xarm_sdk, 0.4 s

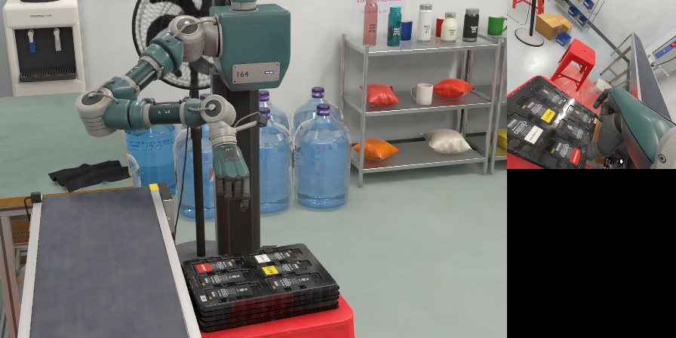R 512 -124 750, 1 0 -100, 100 7 1, 37, tips 15 12 113, 15 83 114, 6 44 74, -10 40 66, -21 39 60. Camera 2037 -439 1435, -91 21 -36, 23 97 -1
arm.set_servo_cartesian([512.2, -123.8, 749.7, 179.5, -0.1, 94.2])
arm.set_gripper_position(324)
arm.move_thumb(14.8, 11.6, 112.6)
arm.move_index(15.5, 82.7, 113.8)
arm.move_middle(6.2, 43.8, 74.2)
arm.move_ring(-9.9, 40.3, 66.3)
arm.move_little(-21.5, 38.8, 59.8)

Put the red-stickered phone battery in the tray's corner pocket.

finish()
